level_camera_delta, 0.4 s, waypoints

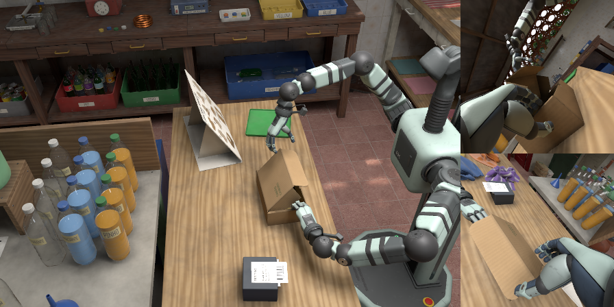R 149 1021 1213, 35 93 -14, -88 27 -40, 65, tips 12 0 105, 18 78 106, 3 78 105, -11 79 103. L 197 1181 1015, -22 69 69, 22 72 -66, 35, tips 13 -16 104, 17 -63 105, 4 -63 105, -11 -63 103. Base. Camera 2069, -3 65 76, 100 5 0

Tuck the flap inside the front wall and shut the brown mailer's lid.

R497539458500501500501t500500500i500500500m500500500r500500500 L500500500500500500501t500500500i500501500m500500500r500500500 B500500500
